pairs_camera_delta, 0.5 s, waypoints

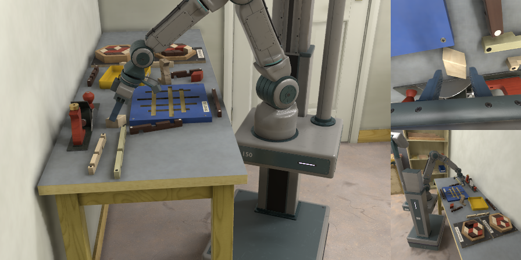R -260 -52 1465, -44 80 42, -3 45 -89, 46. Base. Camera 648, -2 -89 -45

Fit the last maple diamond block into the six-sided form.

position x=+0 y=-3 z=-1 grip=-15 | base forward=+0 left=+0 turn_left=+0.0
